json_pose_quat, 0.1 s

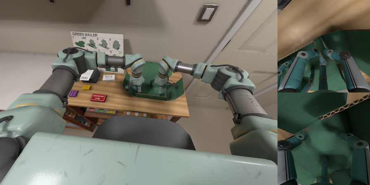R 529 -98 868, -1 0 -100, -49 87 1, 98, tips 0 -57 147, 48 28 148, -48 31 147. L 487 62 903, 0 0 -100, 4 100 0, 1, tips 0 8 143, 7 -6 142, -5 -7 142. Base. Head 6 56. Camera 95 8 1457, 55 6 -84, 11 -99 0
{"right": {"position": [0.529, -0.098, 0.868], "rotation": [0.006, 0.253, -0.967, -0.003], "gripper": 0.098, "thumb": [0.000, -0.057, 0.147], "index": [0.048, 0.028, 0.148], "middle": [-0.048, 0.031, 0.147]}, "left": {"position": [0.487, 0.062, 0.903], "rotation": [0.001, 0.019, 1.000, -0.001], "gripper": 0.001, "thumb": [0.000, 0.008, 0.143], "index": [0.007, -0.006, 0.142], "middle": [-0.005, -0.007, 0.142]}, "base": [0.000, 0.000, 0.000], "head": [0.108, 0.986]}

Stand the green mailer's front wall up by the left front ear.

{"right": {"position": [0.529, -0.100, 0.913], "rotation": [0.001, 0.257, -0.966, 0.001], "gripper": 0.097, "thumb": [0.000, -0.058, 0.147], "index": [0.051, 0.026, 0.148], "middle": [-0.044, 0.031, 0.147]}, "left": {"position": [0.486, 0.062, 0.898], "rotation": [0.000, 0.019, 1.000, 0.000], "gripper": 0.000, "thumb": [0.000, -0.004, 0.137], "index": [0.002, -0.001, 0.139], "middle": [0.000, 0.002, 0.138]}}
